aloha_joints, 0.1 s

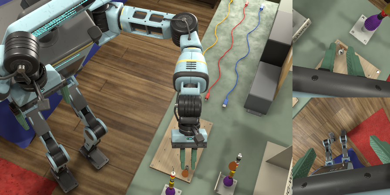R joints 169 28 -94 79 130 -115 59, 439 -164 407, 0 0 -100, 0 -100 0, 110. L joints 127 35 -101 82 -88 48 9, 685 137 67, 44 -38 -82, -64 -77 0, 22. Torso joints 358. Base. Camera 982 -297 1142, -45 38 -81, 66 75 -1
[2.224, 0.605, -1.770, 1.436, -1.539, 0.843, 0.154, 0.20, 2.946, 0.492, -1.642, 1.379, 2.277, -2.009, 1.024, 1.00, 0.358, 0.000, 0.000, 0.000]

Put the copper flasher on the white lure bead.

[2.224, 0.605, -1.770, 1.437, -1.539, 0.844, 0.154, 0.08, 2.946, 0.492, -1.642, 1.379, 2.277, -2.009, 1.024, 1.00, 0.358, 0.000, 0.000, 0.000]
